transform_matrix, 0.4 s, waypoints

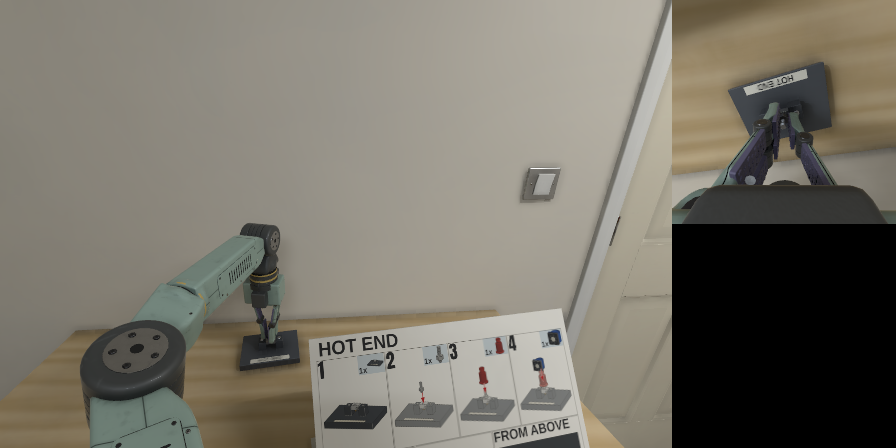R 882 73 864, 0 0 -100, 22 98 0, 9. Base. Camera 249 -12 1372, 93 -12 -34, -13 -99 0
matrix: -0.975 0.222 -0.003 0.882 0.222 0.975 0.001 0.073 0.003 0.001 -1.000 0.864; gripper: 0.009
base: 0.000 0.000 0.000

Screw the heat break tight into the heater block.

matrix: -0.433 0.901 0.000 0.882 0.901 0.433 0.003 0.073 0.003 0.001 -1.000 0.864; gripper: 0.000
